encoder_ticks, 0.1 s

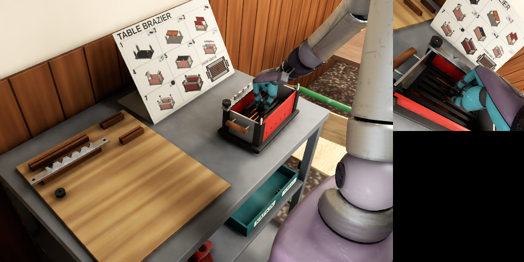R joints 51 29 9 112 61 27 -103, 459 -241 84, 1 0 -100, 99 11 0, 7, tips 15 36 125, 22 58 127, 0 58 129, -10 40 66, -21 39 59. Torso joints 680. Base. Camera -28 526 738, 54 -53 -65, -71 -71 0
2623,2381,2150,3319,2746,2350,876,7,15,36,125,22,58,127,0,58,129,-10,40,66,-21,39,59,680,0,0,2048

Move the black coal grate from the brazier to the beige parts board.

2614,2363,2137,3318,2724,2366,906,0,15,54,119,21,48,125,2,51,127,-10,40,67,-21,39,59,680,0,0,2048
